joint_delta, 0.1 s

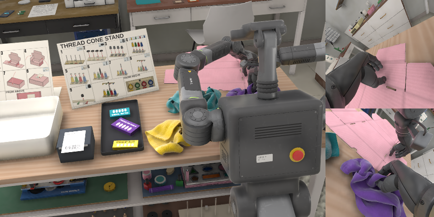R joints 128 40 -100 125 70 -79 88, 497 -102 27, -5 3 -100, 100 1 -5, 1, tips 17 43 121, 22 60 126, 4 59 126, -12 55 122, -28 57 110. L joints 115 0 -98 54 108 -43 -15, 675 -141 21, 13 -9 -99, -44 89 -14, 27, tips 16 -24 124, 21 -66 125, 4 -66 126, -12 -66 122, -28 -69 109. Torso joints 104. Base. Camera -811 390 856, 83 -5 -56, -10 -99 -5

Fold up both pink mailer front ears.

R504500505507506494505499t501518492i499485494m500492497r500498499l500499500 L488504495506494514498506t499506502i500500500m500500500r500500500l500500500 T499 B500500500
